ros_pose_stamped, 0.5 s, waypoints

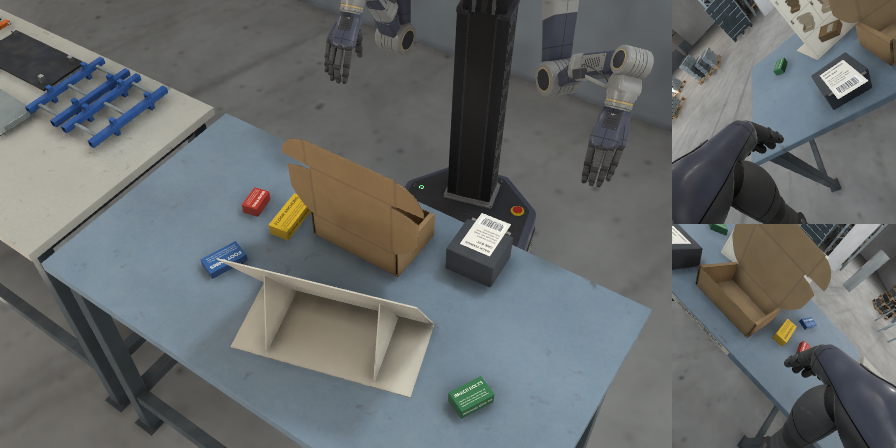R 354 -238 1088, 0 0 -100, 100 0 0, 96, tips 15 -12 123, 21 106 124, 4 106 125, -13 107 122, -28 104 102. L 474 415 1046, 0 0 -100, -100 7 0, 96, tips 15 12 123, 21 -106 124, 4 -106 125, -13 -107 122, -28 -104 102. Base. Camera 1857 456 2284, -60 -31 -74, -39 92 -7
right_pose: {position: {x: 0.3541, y: -0.2384, z: 1.0876}, orientation: {x: -0.708, y: -0.707, z: 0.000, w: 0.000}}
right_gripper: {position: 0.0960}
right_thumb: {thumb_x: 0.0149, thumb_y: -0.0119, thumb_z: 0.1231}
right_index: {index_x: 0.0211, index_y: 0.1056, index_z: 0.1242}
right_middle: {middle_x: 0.0039, middle_y: 0.1062, middle_z: 0.1253}
right_ring: {ring_x: -0.0126, ring_y: 0.1067, ring_z: 0.1216}
right_little: {little_x: -0.0282, little_y: 0.1043, little_z: 0.1022}
left_pose: {position: {x: 0.4739, y: 0.4151, z: 1.0457}, orientation: {x: -0.682, y: 0.731, z: -0.002, w: 0.000}}
left_gripper: {position: 0.0960}
left_thumb: {thumb_x: 0.0151, thumb_y: 0.0120, thumb_z: 0.1231}
left_index: {index_x: 0.0211, index_y: -0.1057, index_z: 0.1242}
left_middle: {middle_x: 0.0040, middle_y: -0.1062, middle_z: 0.1253}
left_ring: {ring_x: -0.0125, ring_y: -0.1069, ring_z: 0.1215}
left_little: {little_x: -0.0281, little_y: -0.1044, little_z: 0.1022}
base: {forward: 0.0000, left: 0.0000, turn_left: 0.000}

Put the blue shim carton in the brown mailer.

right_pose: {position: {x: 0.3552, y: -0.2383, z: 1.0872}, orientation: {x: -0.708, y: -0.707, z: 0.000, w: 0.000}}
left_pose: {position: {x: 0.4749, y: 0.4151, z: 1.0452}, orientation: {x: -0.682, y: 0.731, z: -0.001, w: 0.000}}
left_thumb: {thumb_x: 0.0150, thumb_y: 0.0120, thumb_z: 0.1231}
base: {forward: 0.1268, left: -0.0073, turn_left: -0.090}
